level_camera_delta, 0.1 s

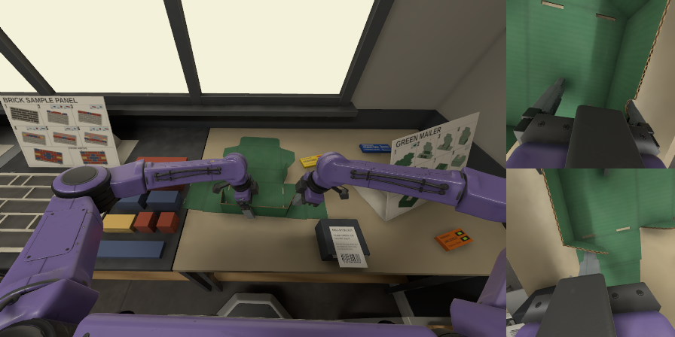R 156 562 324, -27 96 8, 10 -5 99, 0. L -5 607 344, 25 97 -3, -8 -1 -100, 93. Base. Head 2 50. Camera 1426, 0 76 65, 100 0 0

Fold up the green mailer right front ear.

R451501521495498501500 L500511500495501500501 B500500500 E500500
